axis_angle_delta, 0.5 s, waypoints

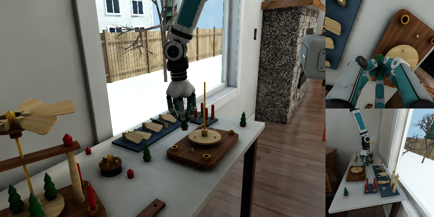R 527 13 116, -6 -7 -100, -83 56 1, 9, tips 0 -13 146, 12 -4 146, 7 10 146, -7 9 146, -12 -4 146. Base. Camera 205 764 423, 46 -83 -31, -88 -46 -5

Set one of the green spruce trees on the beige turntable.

position: -5.0 3.4 0.2; rotation: -0.15 0.24 0.96 10.0; gripper: 0.0; thumb: 0.0 0.9 -0.6; index: -1.3 0.5 -0.8; middle: -0.9 -1.2 -0.9; ring: 0.9 -1.0 -0.8; little: 1.4 0.5 -0.9
base: 0.0 0.0 0.0
